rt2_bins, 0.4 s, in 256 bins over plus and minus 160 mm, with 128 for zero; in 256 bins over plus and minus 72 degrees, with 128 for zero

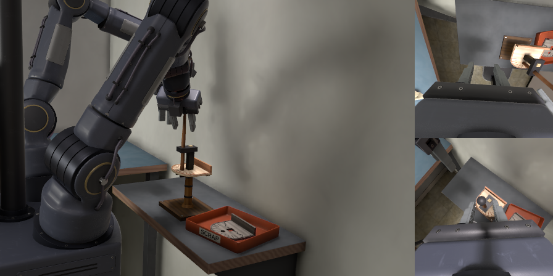R 443 95 258, 41 41 -82, 69 -73 -1, 40. L 473 262 244, 0 1 -100, 0 -100 -1, 46. Base. Camera -221 -1086 531, 52 83 -22, 85 -52 6

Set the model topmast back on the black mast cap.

0 109 94 168 128 128 128 162 128 128 128 128 128 128 149 128 128 128
